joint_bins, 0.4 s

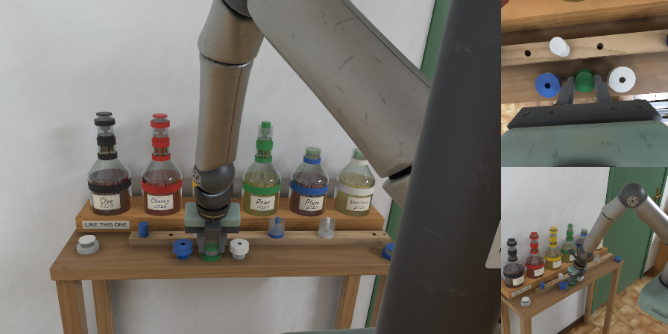R joints -47 45 -18 115 7 5 30, 502 241 767, 34 -1 -94, -3 -100 0, 34. Torso joints 497. Base. Camera -205 273 1228, 92 -14 -35, -13 -99 6

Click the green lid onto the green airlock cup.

125 120 125 130 127 135 127 65 128 128 128 128
